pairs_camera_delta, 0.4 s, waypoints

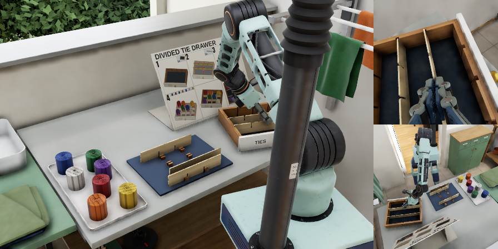R 298 -22 1505, 60 58 55, 28 50 -82, 2. Base. Camera 816, 1 -86 -51

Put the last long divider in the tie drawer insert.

position x=+0 y=+8 z=+5 rotation rx=+0.1 ry=-0.1 rz=+0.1 grip=-2 | base forward=+0 left=+0 turn_left=+0.0
